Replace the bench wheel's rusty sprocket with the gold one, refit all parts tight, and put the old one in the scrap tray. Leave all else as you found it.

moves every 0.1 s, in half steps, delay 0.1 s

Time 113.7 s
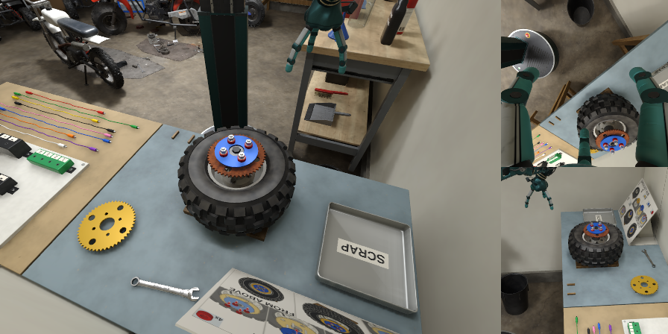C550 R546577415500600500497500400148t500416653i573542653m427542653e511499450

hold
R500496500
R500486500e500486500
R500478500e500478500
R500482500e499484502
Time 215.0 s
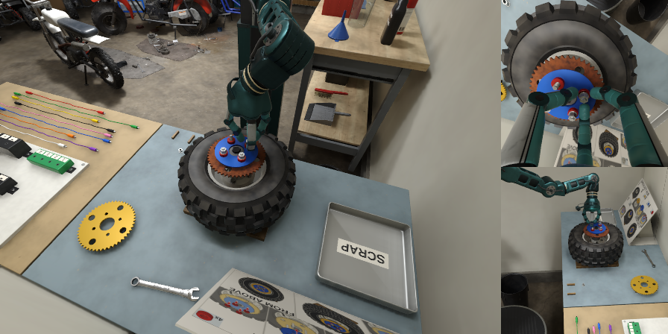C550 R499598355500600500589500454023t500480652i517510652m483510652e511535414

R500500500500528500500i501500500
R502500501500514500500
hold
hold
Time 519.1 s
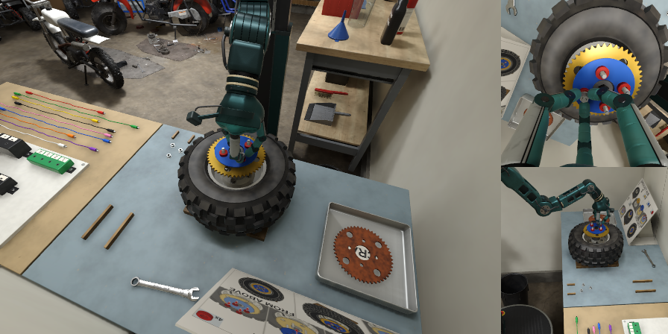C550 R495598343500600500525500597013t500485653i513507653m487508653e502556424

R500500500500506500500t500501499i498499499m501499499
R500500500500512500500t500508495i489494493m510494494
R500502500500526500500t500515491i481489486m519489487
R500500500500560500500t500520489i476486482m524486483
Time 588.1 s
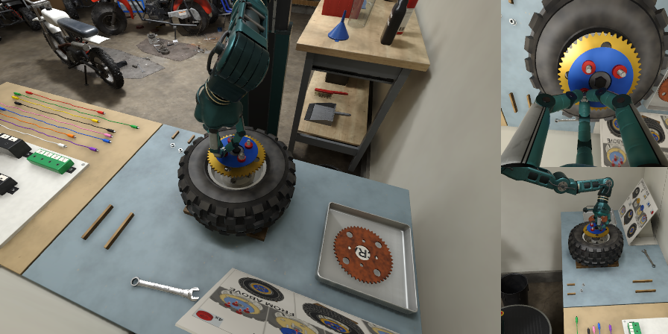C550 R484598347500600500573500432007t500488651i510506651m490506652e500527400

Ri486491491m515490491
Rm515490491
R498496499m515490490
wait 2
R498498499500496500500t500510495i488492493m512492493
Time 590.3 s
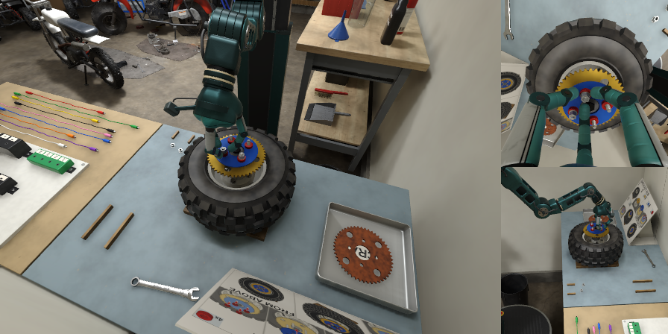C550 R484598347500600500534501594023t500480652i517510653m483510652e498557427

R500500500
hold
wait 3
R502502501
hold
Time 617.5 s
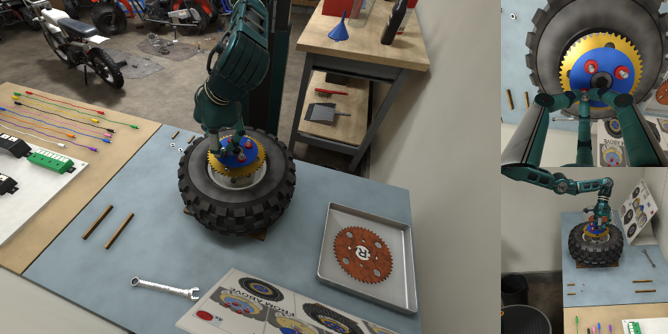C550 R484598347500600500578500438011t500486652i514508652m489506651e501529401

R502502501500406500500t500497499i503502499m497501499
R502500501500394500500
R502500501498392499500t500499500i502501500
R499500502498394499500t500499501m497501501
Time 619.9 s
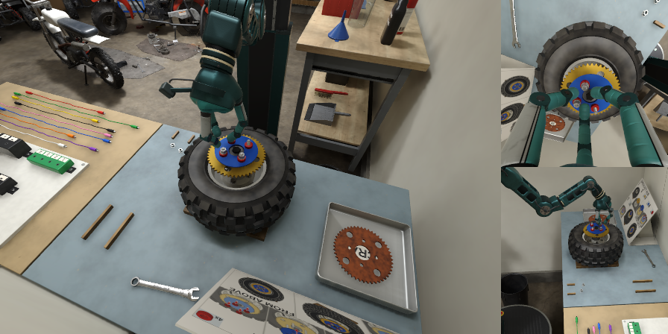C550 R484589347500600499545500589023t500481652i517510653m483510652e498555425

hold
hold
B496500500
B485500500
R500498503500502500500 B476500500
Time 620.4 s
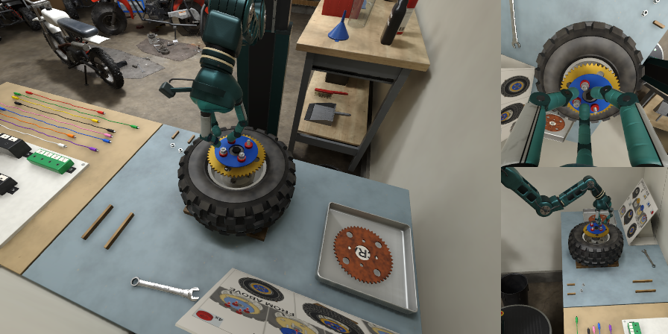C550 R484589347500600500545500589023t500481652i517510653m483510652e499555425

B476500499
B486500499
hold
hold
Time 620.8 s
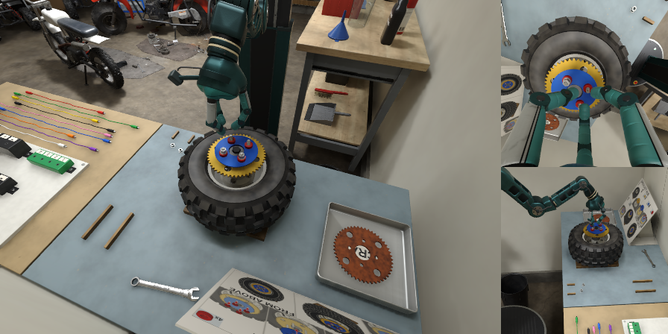C550 R486587358500600499546501589023t500481652i517510653m483510652e500555433

hold
hold
R502496507
hold
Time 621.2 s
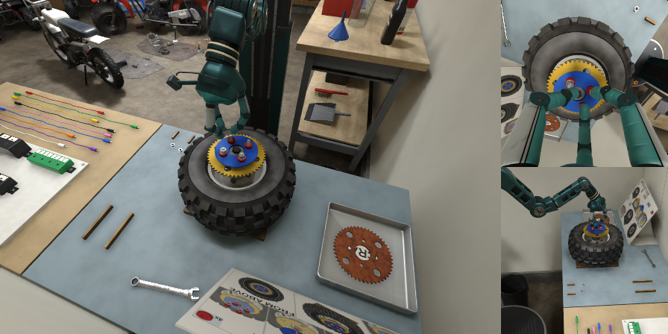C550 R485589355500600500546500589023t500481652i517510653m483510652e500555433

hold
hold
hold
R488502505500506500500
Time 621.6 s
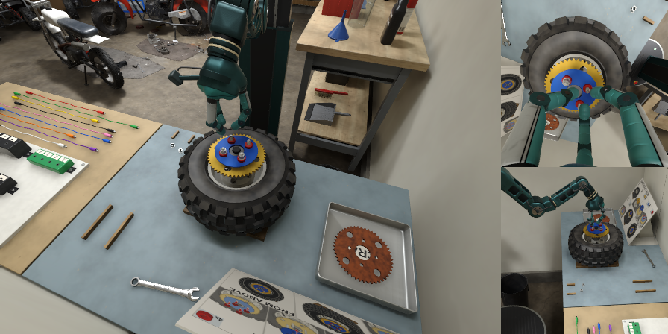C550 R486588357500600499546501589023t500481652i517510653m483510652e500555433

R472500524500512500500
R453498539500520500500
R439498550500528500500
R425500557500532500500
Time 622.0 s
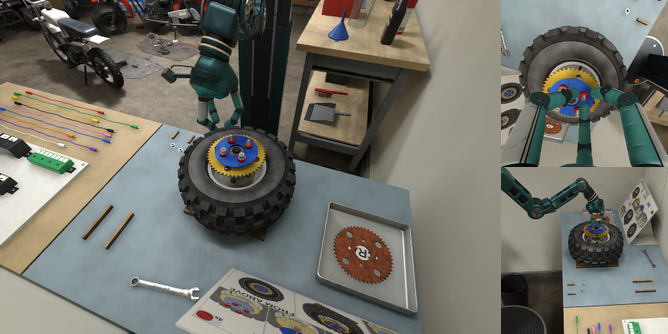C550 R480589360500600499554500584023t500481652i517510653m483510652e498556436

R418502559502534501500
R418502562503536500500
R419502565503536500500
R419500565502536501500
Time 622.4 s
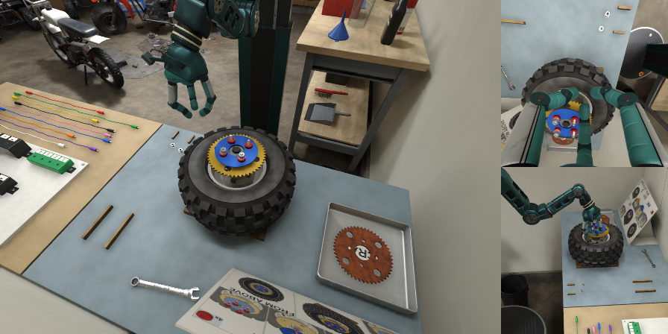C550 R462589374500600500574500568023t500481652i517510653m483510652e493560443

R421502562502536501500
R428510554500538500500
R434516549502538501500
R444524541502536501500
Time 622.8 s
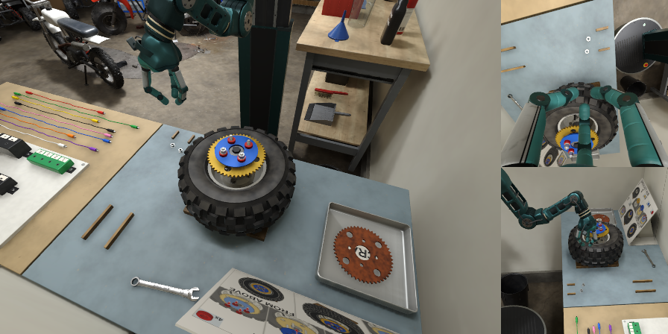C550 R445590387501600500590500544023t500481652i517510653m483510652e488561448

R450532537502534501500
R453552536502522501500
R456570536502510501500
R465588528
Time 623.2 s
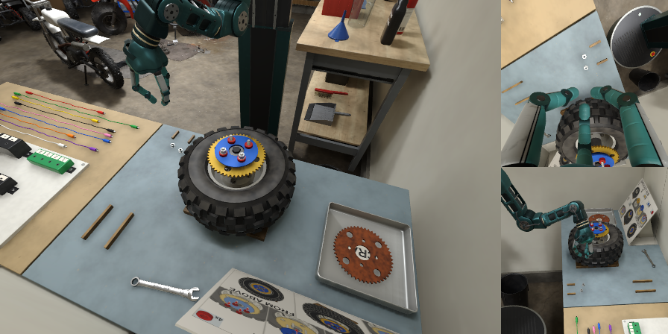C550 R433598396500600500598499522023t500481652i517510653m483510652e485562452

R476598519499500502500
R489604509
R497602503
R500596500
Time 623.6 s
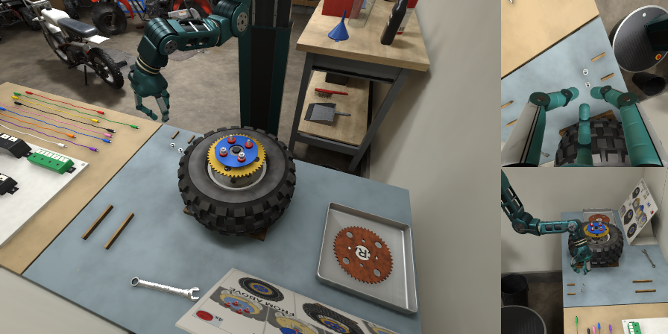C550 R428619401501600501598499521023t500481652i517510653m483510652e485564456

R501584498
R501558498
R501534498
R501516498
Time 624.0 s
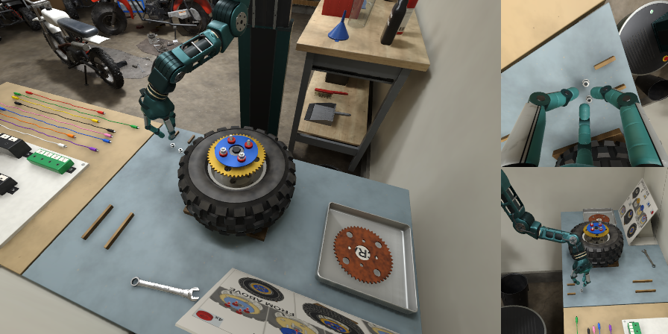C550 R428637401500600501598499521023t500481652i517510653m483510652e484563455

R500506500
R500502500
R500502500
hold
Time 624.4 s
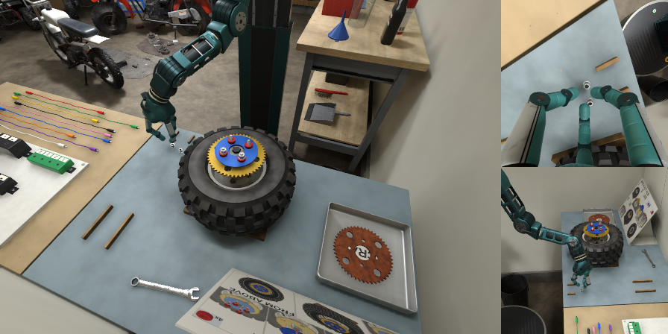C550 R428639401500600500598500521023t500481652i517510653m483510652e484563455

hold
hold
R500512503500496500500
R503524505500490500500
R503532505500486500500
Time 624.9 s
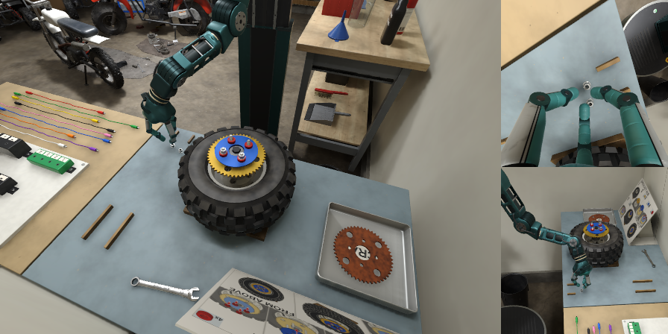C550 R428640401500600500598500522023t500481652i517510653m483510652e483563455

R502534507500486500500
R502528504500492500500
R502520501
R500512500
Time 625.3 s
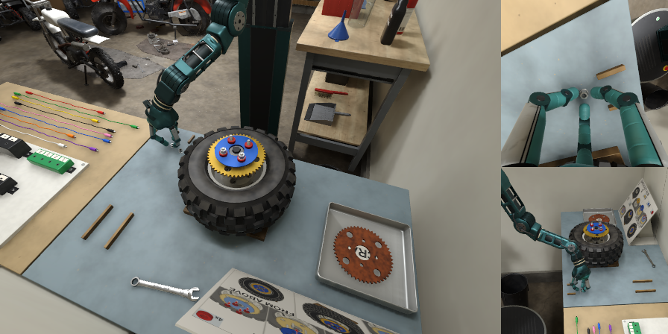C550 R428647402500600501595500530023t500481652i517510653m483510652e483563454

hold
hold
R498500499
hold
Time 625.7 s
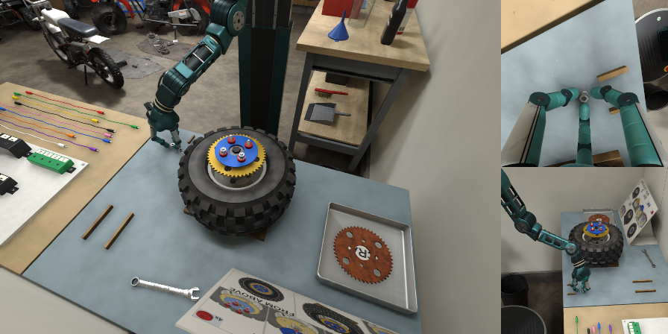C550 R428649402500600501595500530023t500481652i517510653m483510652e482562454

hold
Rt500503500i497499500m502499500
Rt500505500i496497500m504498500
hold
Rt500505500i495497500m504498500
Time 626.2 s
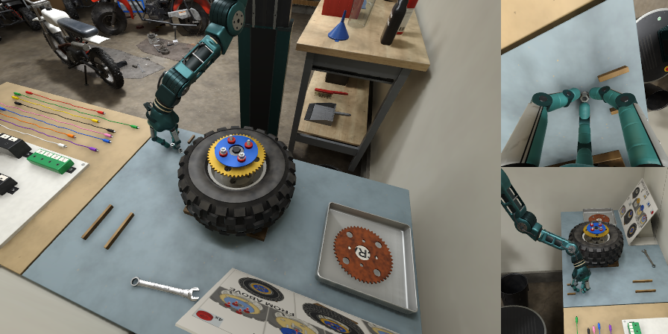C550 R428649402500600501595500530017t500484652i515508653m485508652e482562453

Rt500505500i495497500m504498500
Rt500505500i495497500m504498500
Rt500501499i498499499m502499499
Rt500504497i494496496m506497496
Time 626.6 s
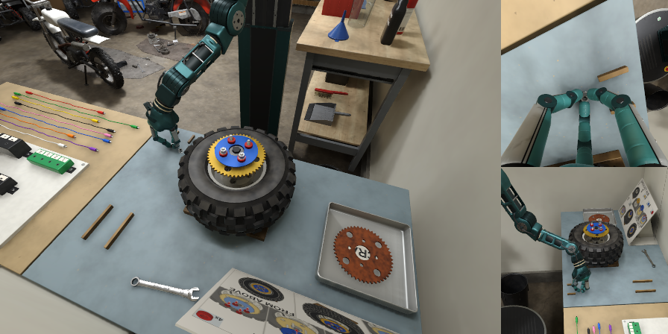C550 R428649402500600501595500530010t500488653i512507654m488507653e482562454

Rt500507495i490494493m510494494
Rt500509496i489493493m511494494
R500500500t500508496
hold
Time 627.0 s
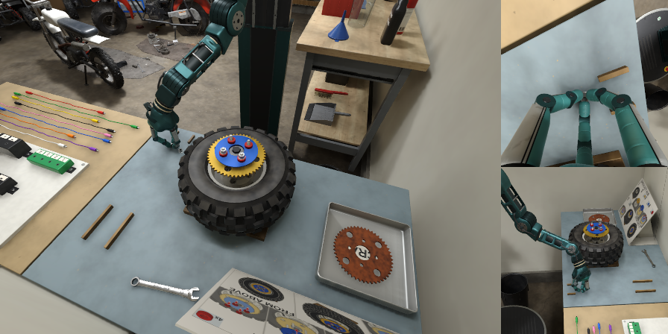C550 R428649402500600501595500530008t500488652i511506652m489507652e482562454

hold
R500484500
R500468500
R502450501
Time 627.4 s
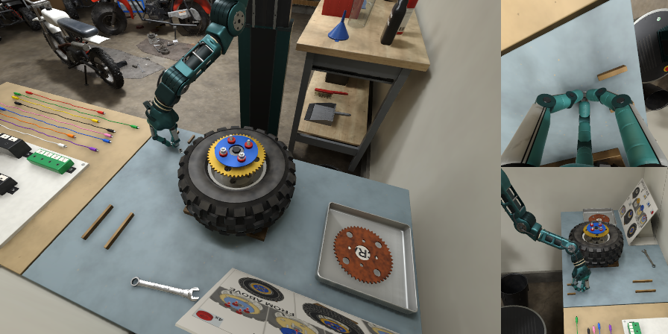C550 R428646402500600500595500530008t500488652i511506652m489507652e482562454

R502432501
R500414500
R500402500
R500396500
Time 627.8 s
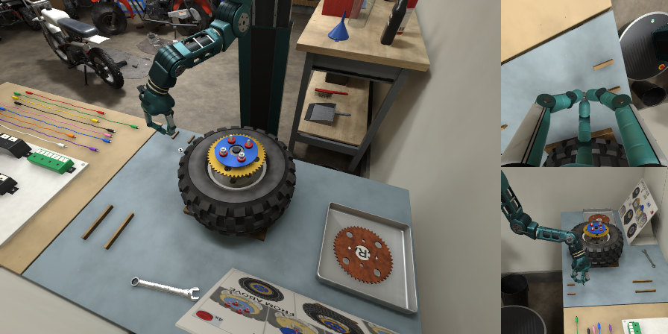C550 R428630402499600500595500530008t500488652i511506652m489507652e486565458

R501394498
R506396492
R517398486
R532408478501498498500
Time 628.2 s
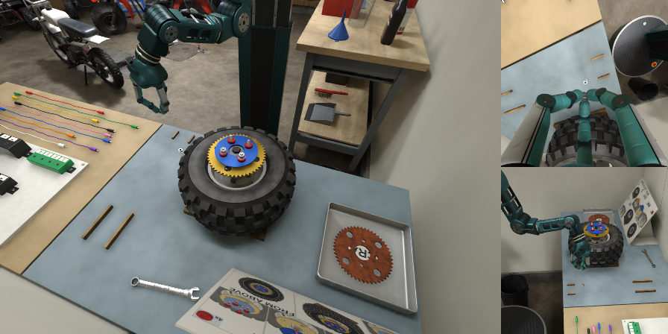C550 R429607401500600500595500530008t500488652i511506652m489507652e486565458

R546418468501494498500
R551440465501484498500
R552460463501470498500
R559476458501464498500
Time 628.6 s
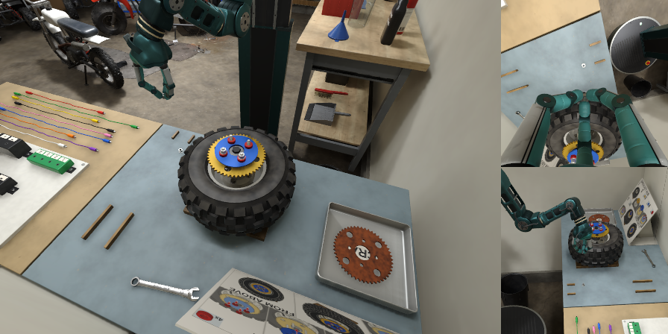C550 R439591395500600500592500539008t500488652i511506652m489507652e486563452

R569484453500464500500
R577490447500464500500
R585496444498464499500
R587502441498464499500
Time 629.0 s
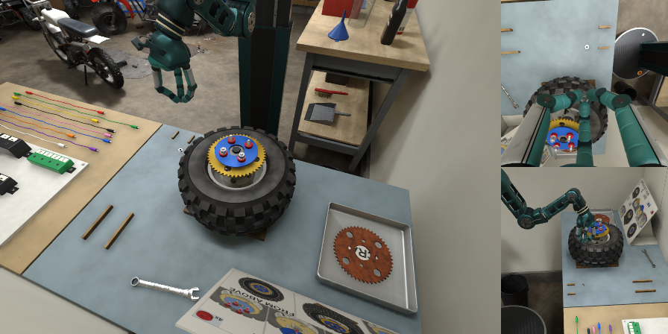C550 R455588384499600501577500563008t500488652i511506652m489507652e491562449

R587502441500464497500
R587502441500466497500
R587502441500466500500
R589502442500466500500
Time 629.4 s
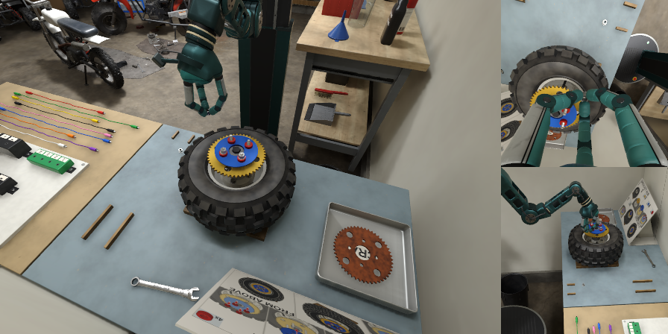C550 R475589371500600501558499582008t500488652i511506652m489507652e496560443

R588502443498466499500
R581502448498468499500
R569500453498472499500
R548500468498480499500
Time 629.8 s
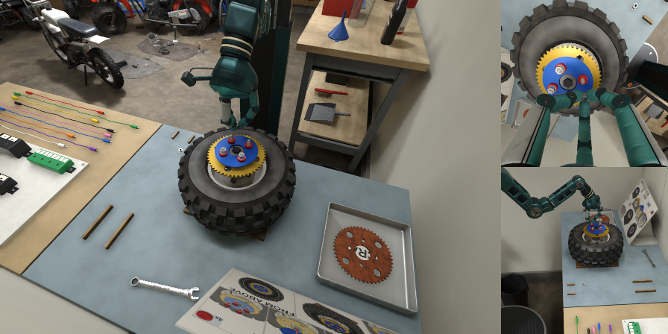C550 R493589358499600501535499594008t500488652i511506652m489507652e503557436

R528500482498488499500
R513498490
R504498495498498499500
R501500498
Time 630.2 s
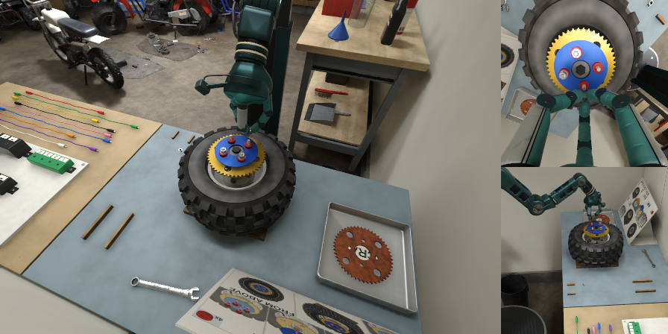C550 R499589354500600500528500596008t500488652i511506652m489507652e505555433

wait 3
R500500500
hold
hold
R500512500500496500500
R500524500500492500500
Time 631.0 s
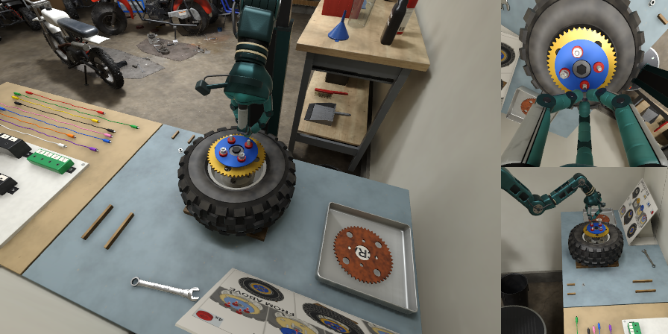C550 R499589354500600500527500596008t500488652i511506652m489507652e505555433

R499526502500492500500
R499522502i490494495m510493494
R500518500500508500500
R500514500500518500500
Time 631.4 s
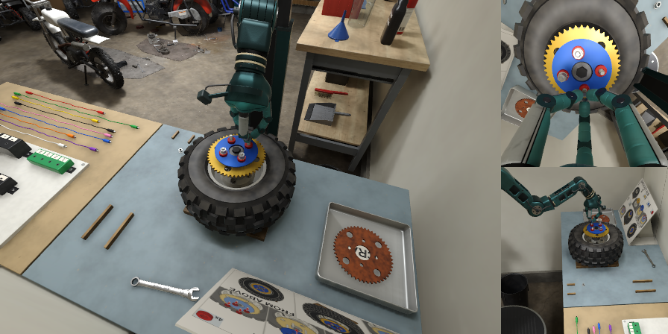C550 R499594354500600500523500597008t500488652i511506652m489507652e505556435

R500510500500524500500
R500510500500524500500
R500506500500516500500
R500502500499510502500
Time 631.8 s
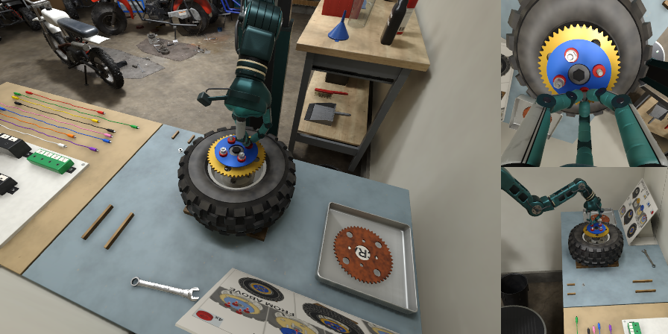C550 R499597354500600500538500592008t500488652i511506652m489507652e506556435

hold
hold
R500502500501506498500i490494494m510493494
R500502500501512498500t500507497m510493494
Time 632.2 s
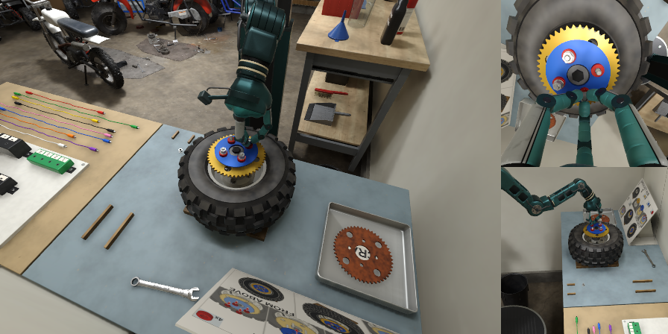C550 R499597354500600500542500591008t500488652i511506652m489507652e506556435

R500502500502522501500m510493494
R500502500502536501500m510493494
R500502500500560500500m510493494
R500502500500582500500m509493494
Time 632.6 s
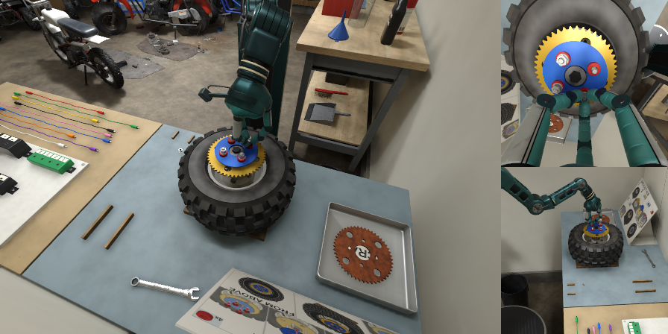C550 R499597354500600501557499582008t500488652i510506652m489507652e507554433

R500502500502590501500m509493494
R501502498502592501500m509493494
R501502498499592502500m509493494
R501502498499592502500m509493495
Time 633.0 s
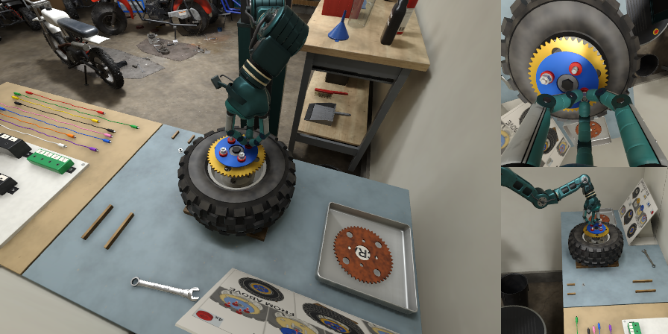C550 R499597354500600501595499530008t500488652i511506652m489506651e511547425

R501500498500590500500m509493495
R500500497501586498500t500508496m509493495
R498502499501570498500m509493494
R498500499500548500500m509493494
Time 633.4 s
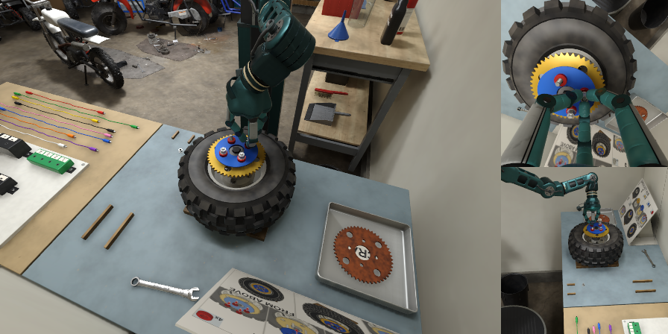C550 R499597355500600500593500463008t500488652i511506652m489506651e511534413

R498500499500528500500m509493495
R498500499500514500500m509493495
Ri490493494m509493495
Rm509493494
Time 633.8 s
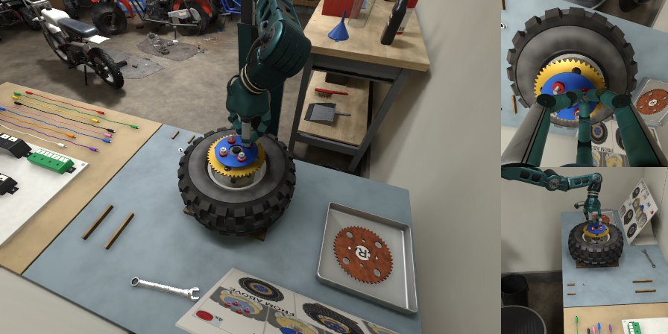C550 R499597355500600500580500440008t500488652i511506652m489506651e510526409

Rm509493494
Rm509493494
Rt500506498i492495496m507494497
R500502500500496500500t500502499i497498499m502498499
R500502500500490500500t500499500i501500500m499500500
R501502498500480500500t500499500
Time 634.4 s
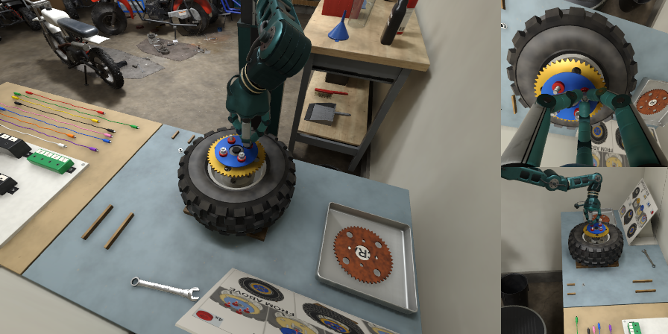C550 R499597355500600500582500442009t500488652i511507653m488507652e510527409

R501502498500464500500t500498500i501501500m499501500
R500502500500434500500t500498500i502501500m498501500
R500502500500408500500t500495500i505503500m495503500
R502500501500396500500t500494499i505503499m496502500
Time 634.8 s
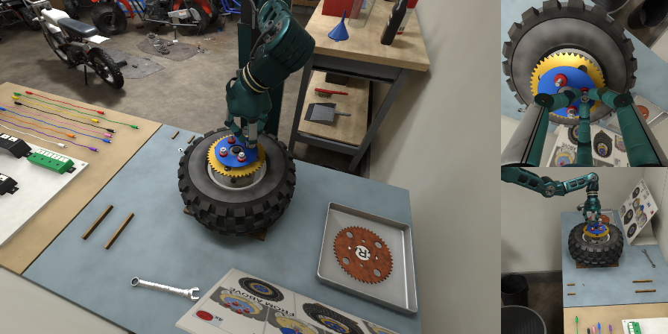C550 R499597354500600500597500477015t500485652i514508653m487508652e511536414

R500500503500392500500t500496500i503502500
R499500502500392500500m499501501
R499500502500394500500
R499500502498394499500
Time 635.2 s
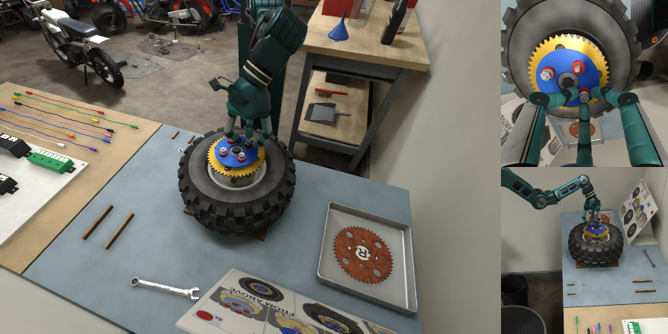C550 R499597354500600501583499556024t500480652i518510653m483510652e510550427

R499502502498398499500
R497500500500422500500
R500500500500450500500
R500500500498472499500
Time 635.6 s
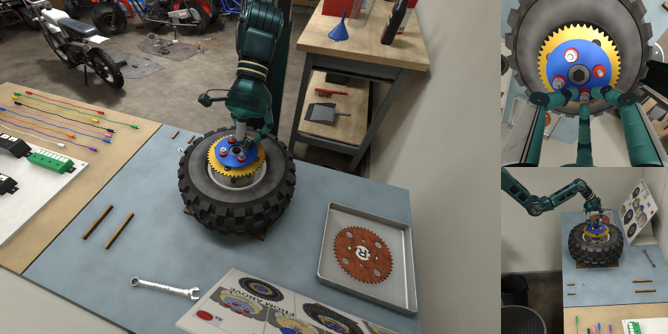C550 R499597354499600501531500595024t500480652i518510653m483510653e506556435

R500502500498486499500
hold
R499500502
hold
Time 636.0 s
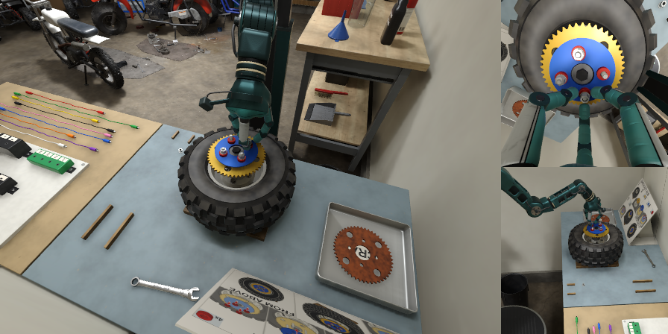C550 R499597354500600500522500598024t500480652i518510653m483510653e505556436

hold
Rt500503500i497498500m503498500
R500500500500504500500t500505500i495497500m505497500
Rt500505500
R500500500502504501500t500505500i495497500m505497500
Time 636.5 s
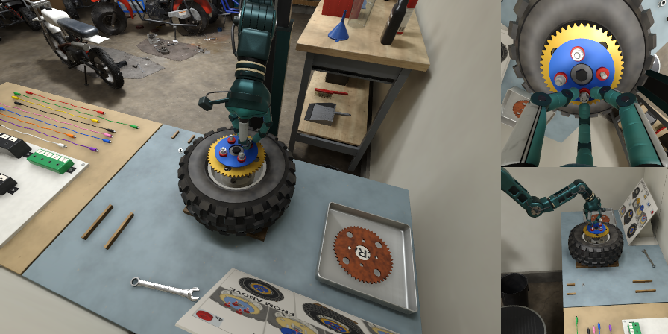C550 R499597354500600500523500597019t500483652i516509653m485509653e505556436

R500500500502506501500t500505500i495497500m505497500
R500500500500506500500t500505500i495497500m501499500
R500500500500512500500t500503498i495497497m506497497
R500502500500526500500t500510494i487492491m515492491
